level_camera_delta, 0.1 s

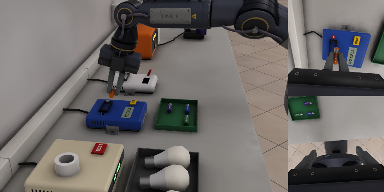R 292 206 1098, 0 100 0, 15 0 99, 110. L -89 392 918, -23 97 4, 96 23 -14, 13. Camera 492, 0 41 91, 100 0 0

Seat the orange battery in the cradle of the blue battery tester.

R500500500 L484512502500500502487
